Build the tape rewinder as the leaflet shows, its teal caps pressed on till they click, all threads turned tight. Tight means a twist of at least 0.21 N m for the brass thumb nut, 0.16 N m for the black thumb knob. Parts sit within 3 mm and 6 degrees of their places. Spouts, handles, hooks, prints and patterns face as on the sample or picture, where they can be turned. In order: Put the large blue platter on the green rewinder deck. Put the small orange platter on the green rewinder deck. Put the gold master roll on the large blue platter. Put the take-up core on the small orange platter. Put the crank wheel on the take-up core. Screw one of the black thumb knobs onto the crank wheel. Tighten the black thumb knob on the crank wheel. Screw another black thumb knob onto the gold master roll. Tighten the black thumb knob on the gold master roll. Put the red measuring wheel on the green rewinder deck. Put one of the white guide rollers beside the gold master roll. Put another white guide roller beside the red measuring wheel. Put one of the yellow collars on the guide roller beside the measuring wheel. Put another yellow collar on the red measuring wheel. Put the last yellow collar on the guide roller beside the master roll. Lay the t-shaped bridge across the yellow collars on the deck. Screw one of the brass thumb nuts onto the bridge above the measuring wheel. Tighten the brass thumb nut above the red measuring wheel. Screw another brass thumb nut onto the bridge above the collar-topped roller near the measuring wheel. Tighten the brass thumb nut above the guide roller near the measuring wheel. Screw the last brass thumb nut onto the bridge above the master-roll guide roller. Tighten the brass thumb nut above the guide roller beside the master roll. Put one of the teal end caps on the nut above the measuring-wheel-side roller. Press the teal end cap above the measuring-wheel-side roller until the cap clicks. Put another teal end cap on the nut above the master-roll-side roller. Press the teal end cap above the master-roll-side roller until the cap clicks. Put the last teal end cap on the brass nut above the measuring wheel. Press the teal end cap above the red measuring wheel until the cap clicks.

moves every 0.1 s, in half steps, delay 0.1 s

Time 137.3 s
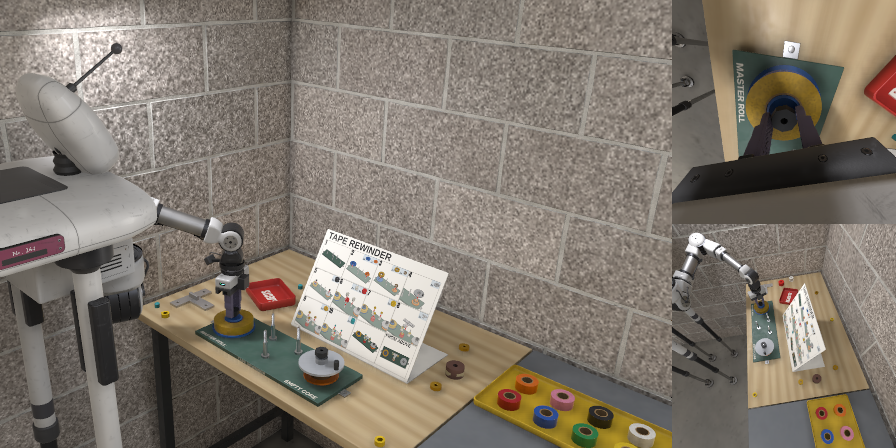C522 R436734672500600500535500594032e353646657

R501502502500578500500
R501502502500606500500
R500502500500616500500
R500502500500620500500
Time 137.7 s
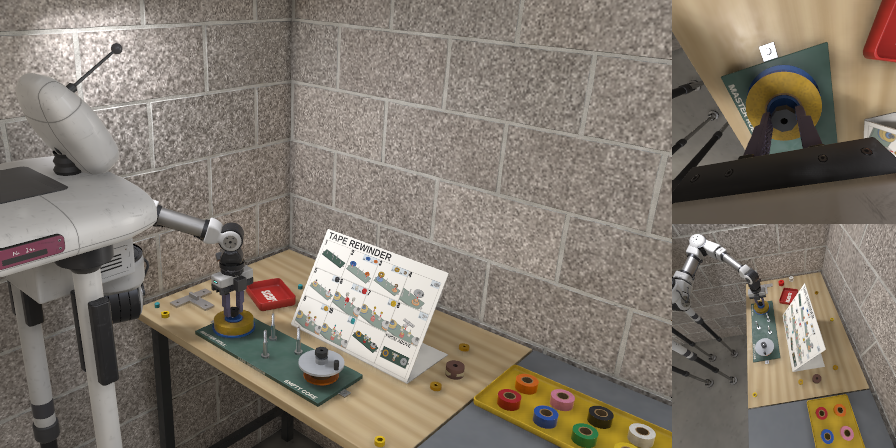C522 R436734672500600500584500555032e351649657

R500502500501622502500e493524504
R500502500501622502500
R500502500501622502500
R500502500500620503500
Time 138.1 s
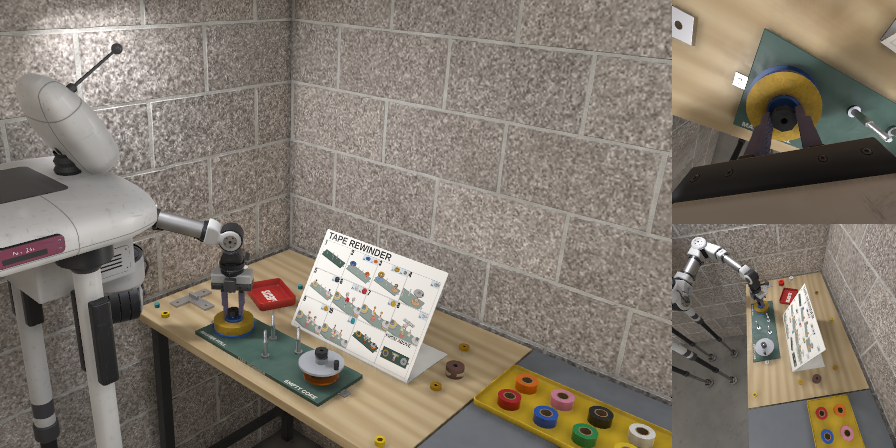C522 R437734672500600500597500474032e350654658

R500502500500620503500
R500502500501620502500
R497502500501622502500
R497502500501622502500
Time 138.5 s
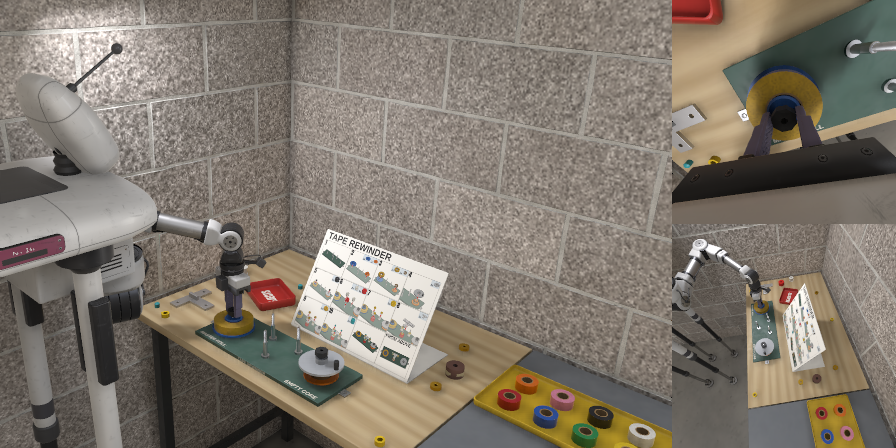C522 R437734672500600500546500411032e350656658

R497502500501620502500
R498502501501620502500
R498502501501620502500
R498502501503622500500
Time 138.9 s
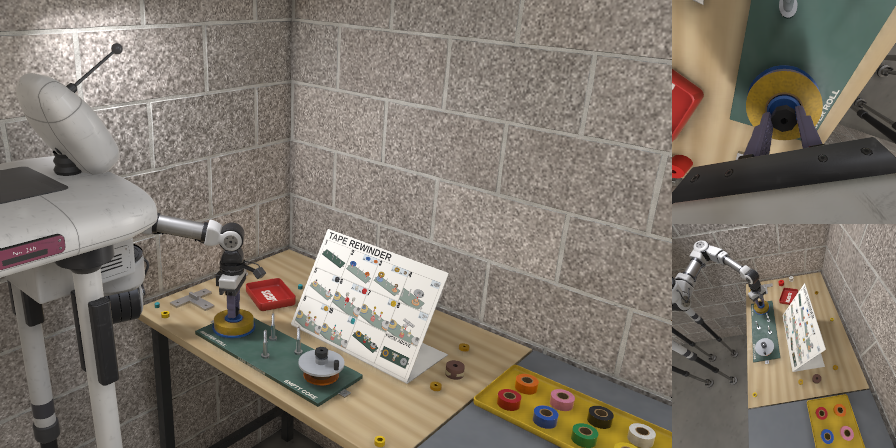C522 R437734672500600499476499403032e349658659

R498502501503622500500
R498502501503620500500
R498502501503620500500e498516501
R498502501502620499500
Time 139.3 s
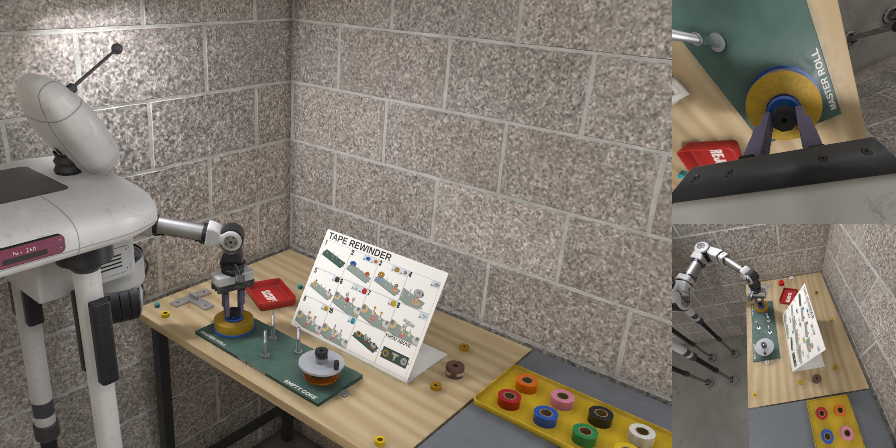C522 R437734672500600500407499462032e349661659

R498502501500622500500
R498502501500622500500
R498502501500620500500
R500504503500620500500
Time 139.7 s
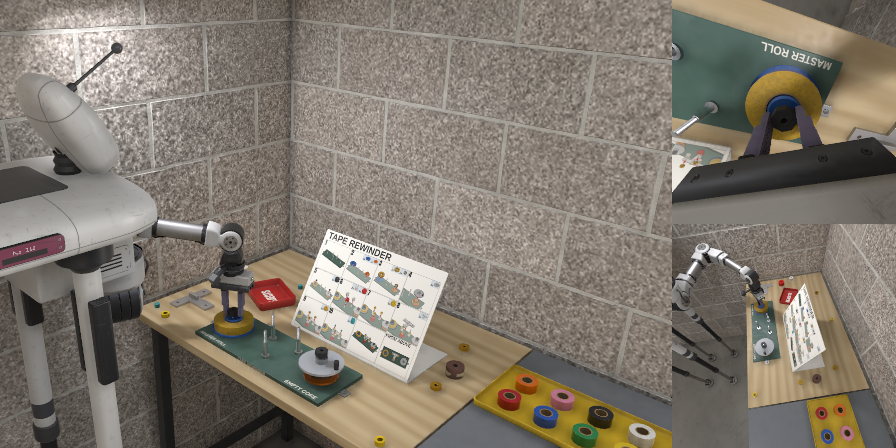C522 R437734672500600500410500543032e349663659

R500504503500618500500
R500502503500602500500
R501502502500580500500
R500502500500548500500
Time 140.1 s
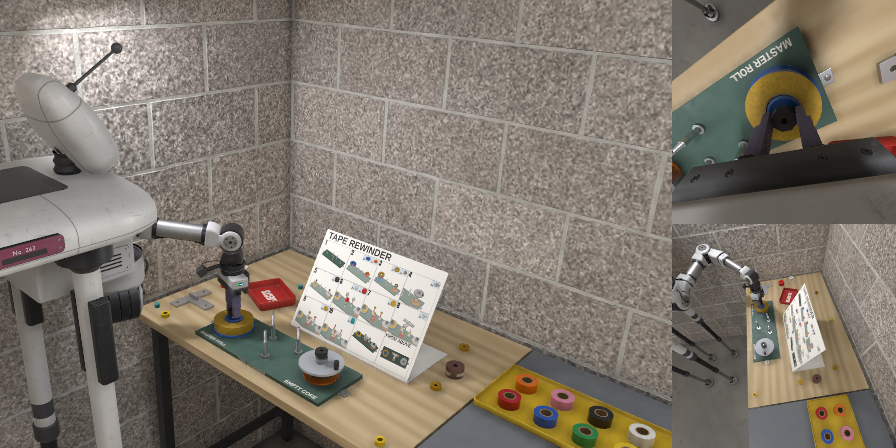C522 R436734672500600500454500589032e348664659

hold
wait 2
R501502502500500500510
hold
hold
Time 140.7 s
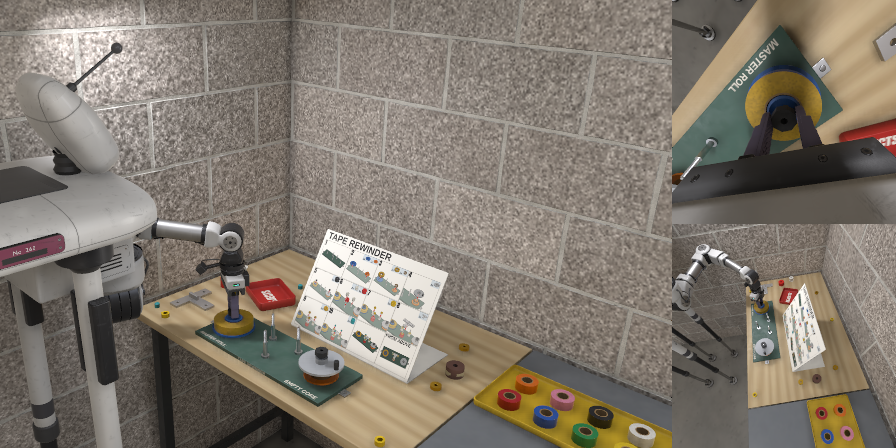C522 R436734672500600500468500595032e348664659

hold
R500502500
hold
R499500498500480500500
R500500500500446500500
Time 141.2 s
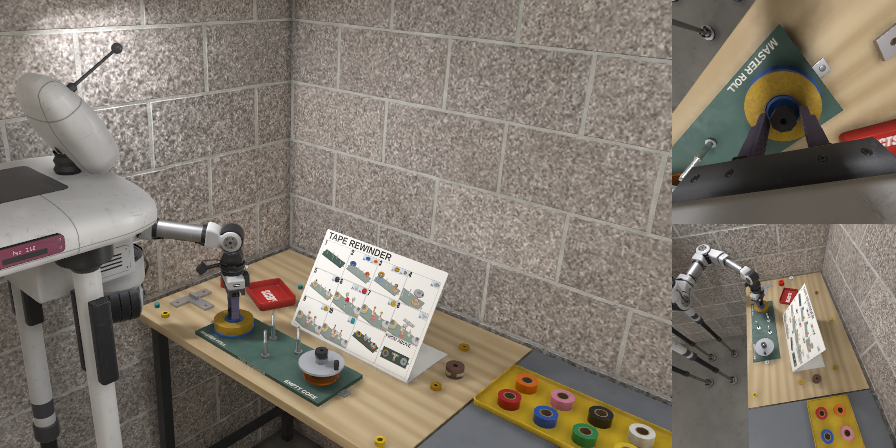C522 R437734672500600500467500595042e348664659

R500500500500414500500
R500500500500394500500e500500500
R500500500500384500500
R500500500500380500500
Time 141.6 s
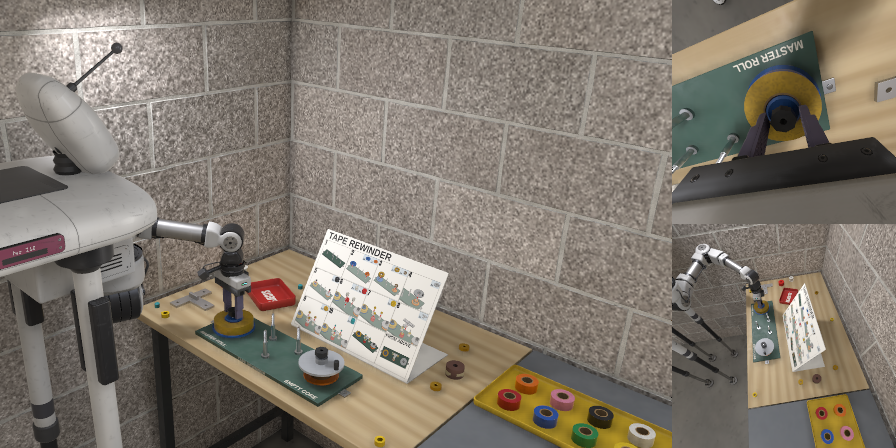C522 R436734672500600500425500567042e349663659

R500500500502380499500
R500500500502380499500
R500500500500378500500
R500500500499378498500
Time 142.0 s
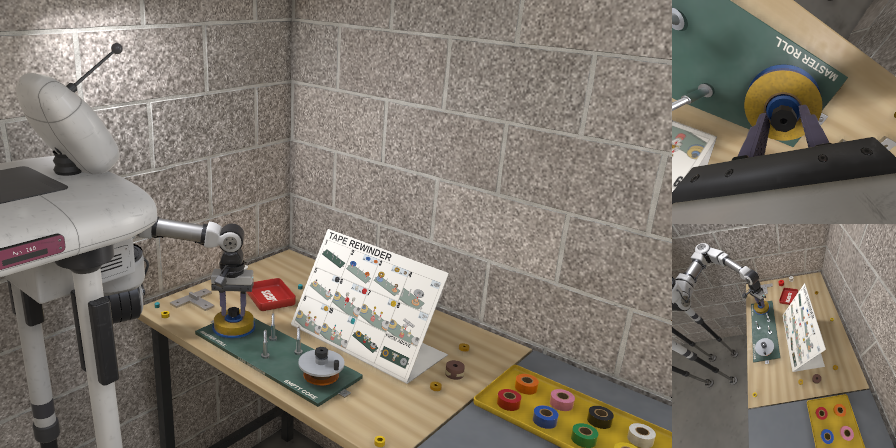C522 R436734672500600501402500480042e349661659

R500500500499380498500
R500500500500380500500
R500498500500380500500
R500500500500378500500e499492498
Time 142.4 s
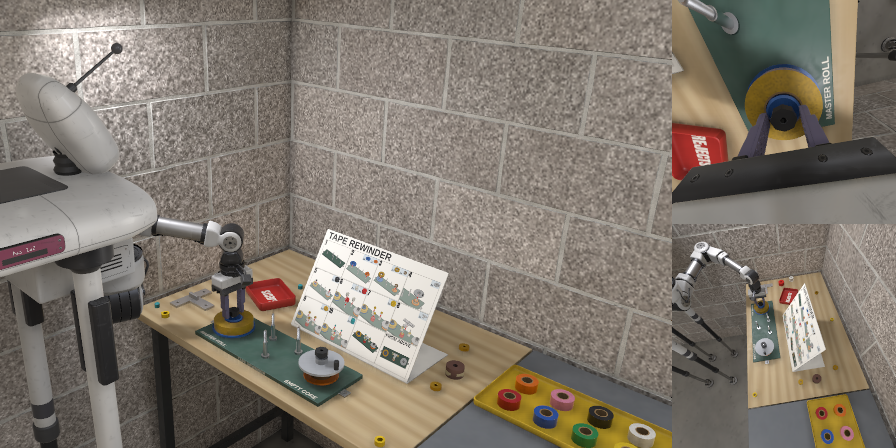C522 R436734672499600500449500414042e349659659

R500500500502378499500
R500500500500380500500
R500500500500380500500
R500500500499380498500
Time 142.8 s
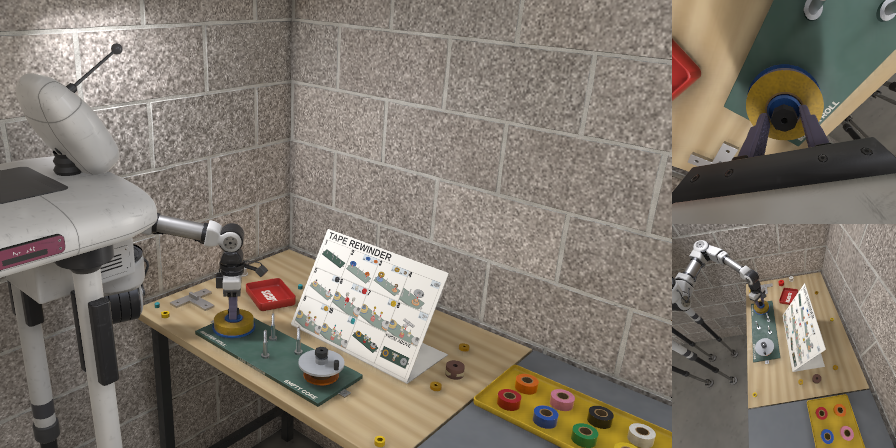C522 R436734672499600500529500404042e350657659

R500500500502380499500e502492499
R500500500500380500500
R502500499500378500500
R501500502500378500500
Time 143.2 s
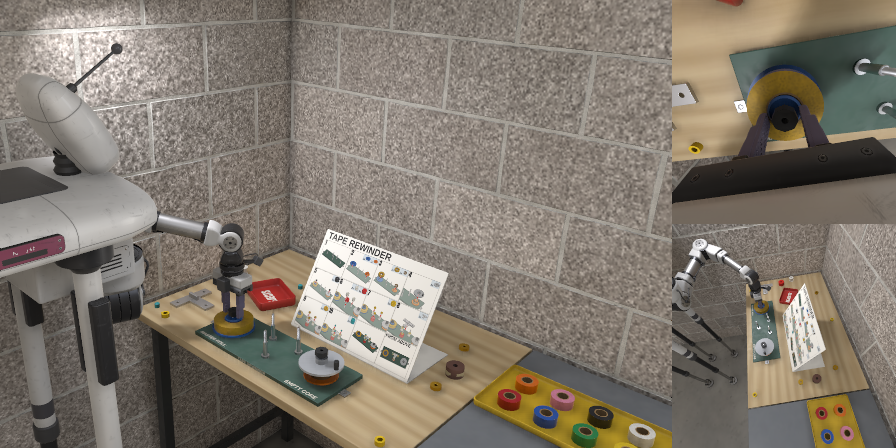C522 R436734672500600500585500448042e350655658

R500500500502380499500
R500500500500380500500
R500500500499380498500
R501498502500380500500
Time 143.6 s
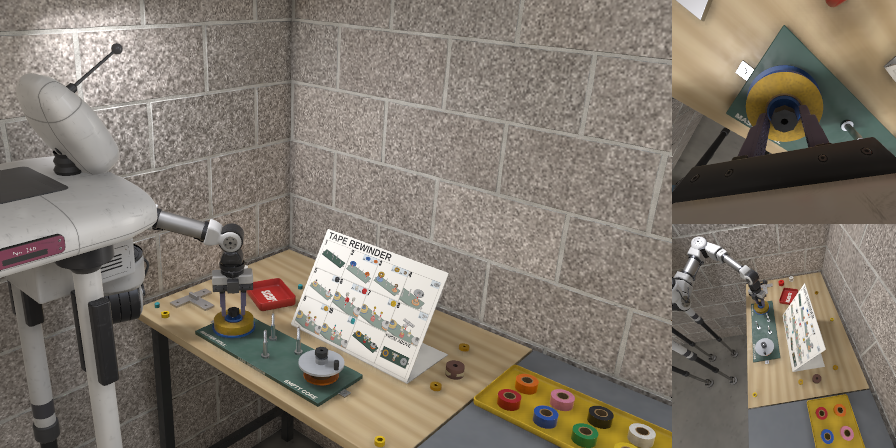C522 R436735672500600500596500528042e351652658

R500500500500392500500e503486497
R502500499500418500500
R499500498500448500500
hold
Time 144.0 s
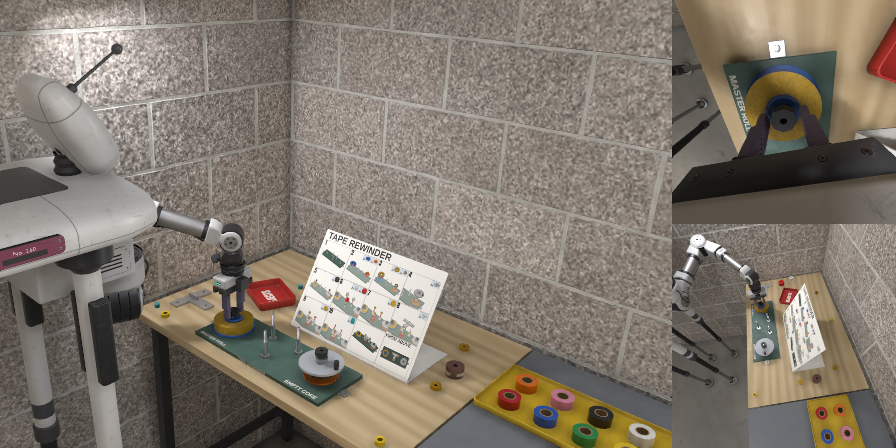C522 R437734672500600500549500587042e352648657

R500500500500494500500
hold
R500500500500500500460
R500500500500500500460
R500500500500500500460
hold
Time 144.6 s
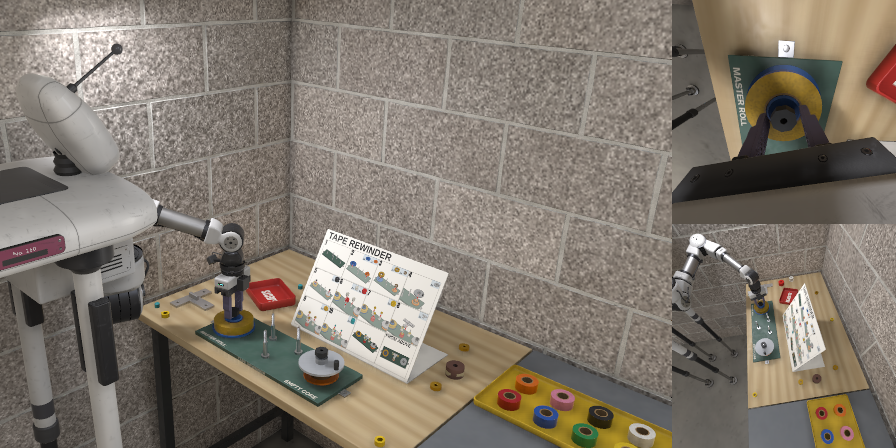C522 R437734672500600500544500590042e352648657

hold
R500500500500500500467
hold
hold
R500500500500520500500
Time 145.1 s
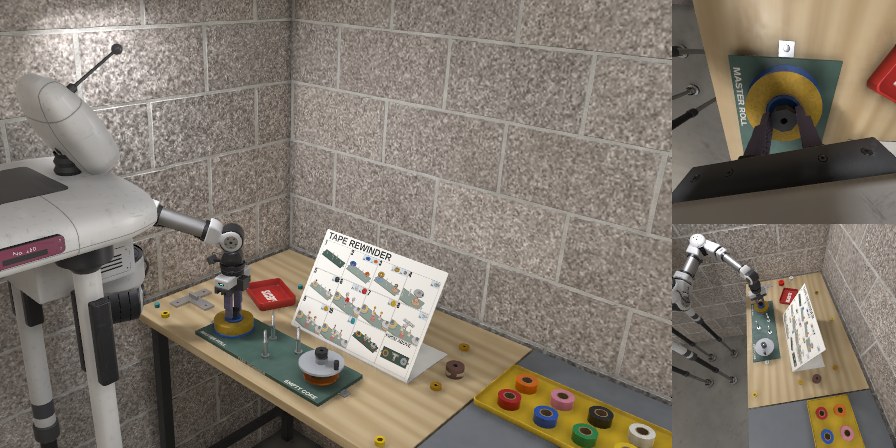C522 R436734672500600500544500590032e352648657

R500500500500554500500
R500500500500588500500
R500500500500608500500
R500500500500616500500
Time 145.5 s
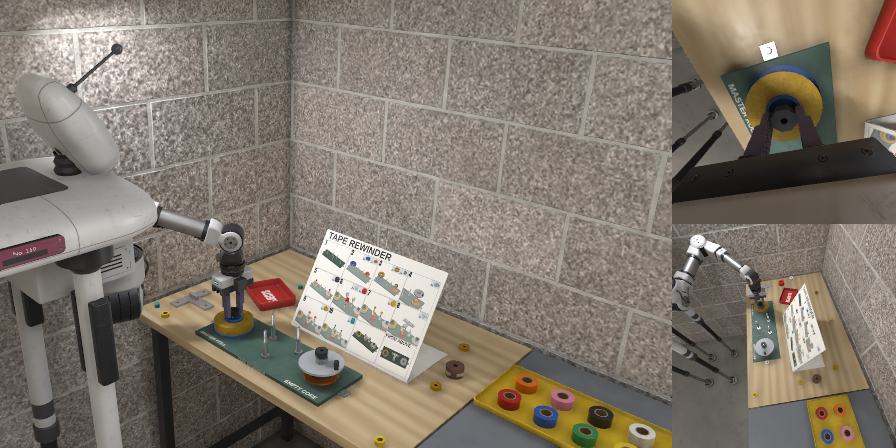C522 R437734672500600500577500564032e352649658

R500500500500620500500
R500500500500620500500
R500500500500620500500
R500500500500620500500
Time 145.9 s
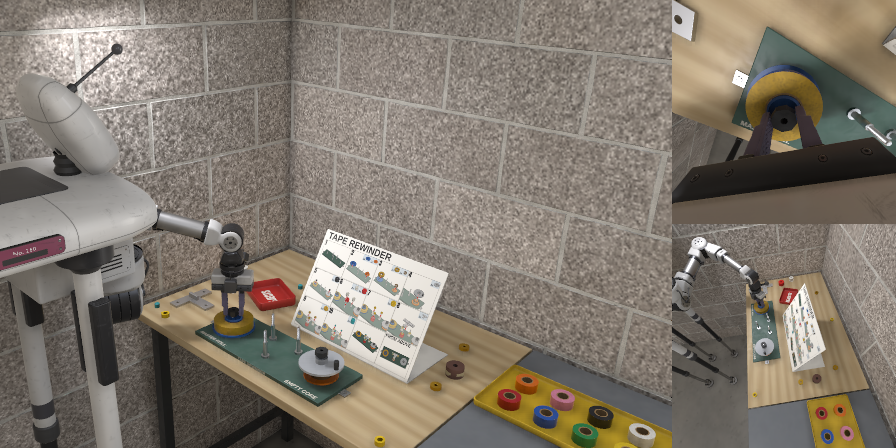C522 R437734672500600500597500478032e350654658

R500500500501622502500
R498500501501622502500
R498500501500622500500e497520503
R498500501501620502500
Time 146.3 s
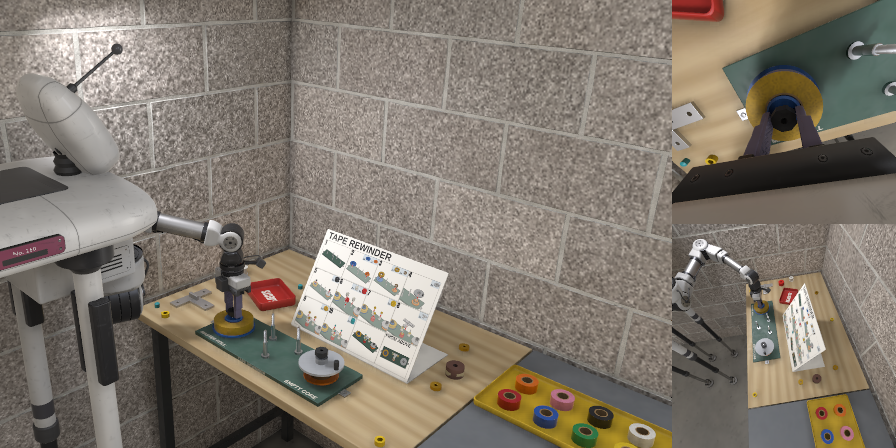C522 R437734672500600500558500418032e350656658

R498500501501620502500
R500500500501620502500
R498500501501622502500
R498500501501622502500
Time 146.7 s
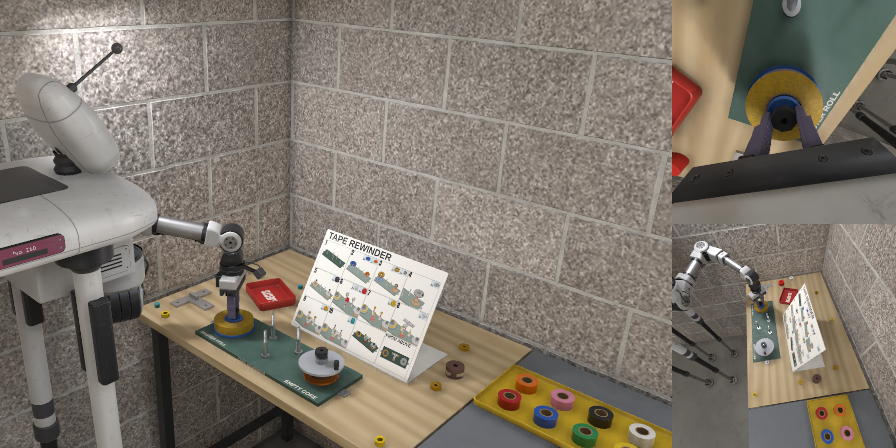C522 R437734672500600500469500405032e349659659

R498500501501622502500
R498500501501620502500
R498500501502620499500
R498502501502620499500
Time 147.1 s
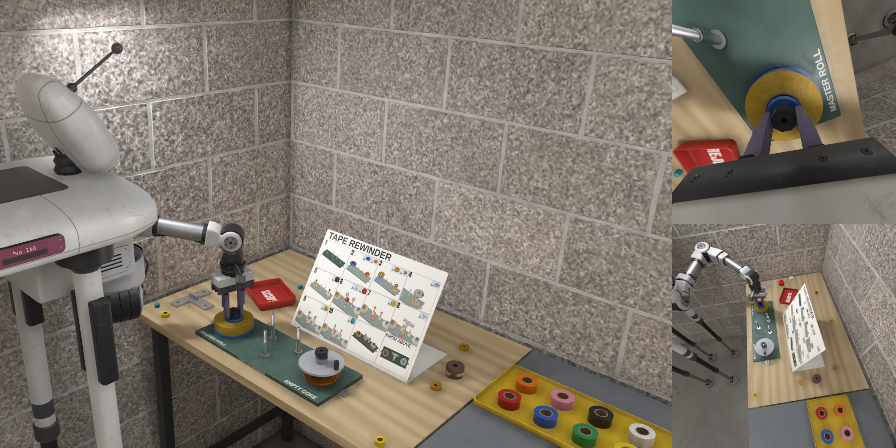C522 R437734672500600500409500459032e349661659

R498502501501622502500
R498502501500622500500e498516501
R498502501502620499500
R498502501502620499500
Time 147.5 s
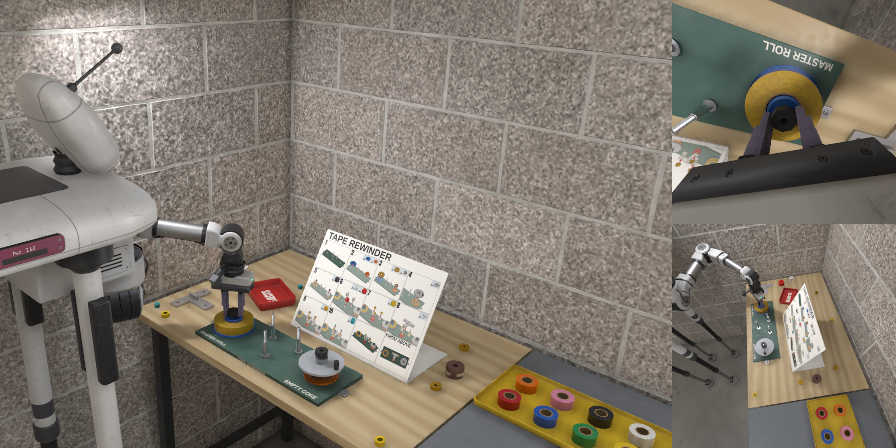C522 R437734672500600499405500531032e349663659

R498502501500620500500
R500502500500608500500
R500502500500586500500
R500502500500556500500
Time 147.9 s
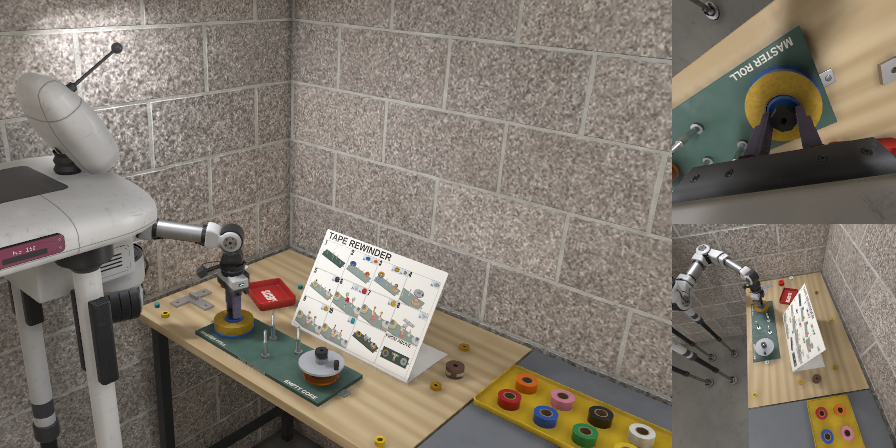C522 R437735672500600500453500588032e348664659

R498500501500526500500
hold
hold
R500500500500500500510
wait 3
